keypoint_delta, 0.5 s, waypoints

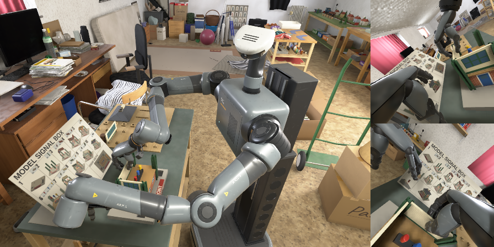R -245 665 648, -2 100 5, -99 -3 13, 15, tips 17 31 124, 25 63 125, 6 63 125, -13 40 66. L -331 675 491, -10 96 25, 34 27 -90, 96, tips 17 13 122, 29 -106 123, 6 -107 125, -18 -107 121. Base. Camera 829, 1 57 82, 100 -1 0

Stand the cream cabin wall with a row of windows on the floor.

R490457521505499499497499500t500498500i500502500m500502500r500500500 L500500500 B500500500
